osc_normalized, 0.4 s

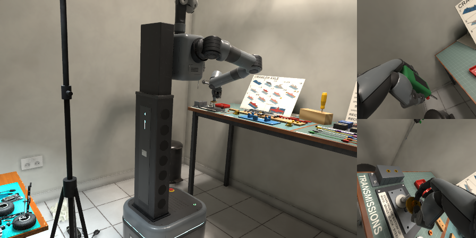R 521 103 864, 6 4 -100, 86 51 8, 2, tips 17 32 107, 25 57 109, 6 45 64, -14 42 57. L 647 401 1071, 0 0 -100, -100 -8 0, 36, tips 16 -18 123, 26 -70 124, 6 -70 125, -16 -87 121. Base. Camera -980 -1182 1135, 65 73 -21, 75 -66 5

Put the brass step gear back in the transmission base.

[0.004, 0.002, -0.044, 0.000, 0.000, 0.000, 1.00, 0.000, 0.000, 0.000, 0.000, 0.000, 0.000, 0.000, 0.000, 0.000, 0.000, 0.000, 0.000, 0.000, 0.000, 0.000, 0.000, 0.000, 0.000, 0.57, 0.000, 0.000, 0.000, 0.000, 0.000, 0.000, 0.000, 0.000, 0.000, 0.000, 0.000, 0.000, 0.000, 0.000, 0.000]
